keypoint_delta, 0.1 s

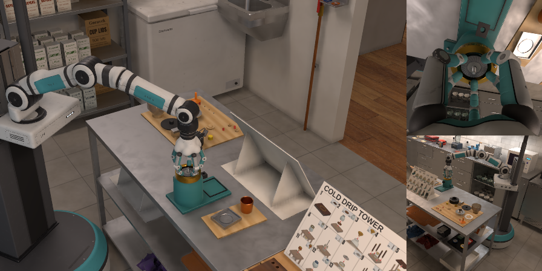R -47 1205 1636, 0 100 0, -10 0 -100, 54, tips 0 -35 147, 34 -11 147, 21 29 146, -20 28 146, -34 -11 147. Base. Camera 2146, 1 54 84, 100 -1 0

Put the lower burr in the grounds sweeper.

R501497500500500505499500496t500500500i500500500m500500500r500500500l500500500 B500500500
